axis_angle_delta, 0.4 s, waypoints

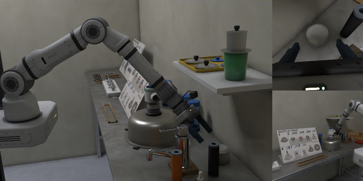R 811 -167 902, 61 -37 -70, -52 -85 0, 94. Base. Camera 541 -1383 1450, 1 96 -28, 100 -2 -5

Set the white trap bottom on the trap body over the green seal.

position: 5.1 -3.1 -5.6; rotation: -0.14 0.69 -0.71 0.7
base: 0.0 0.0 0.0
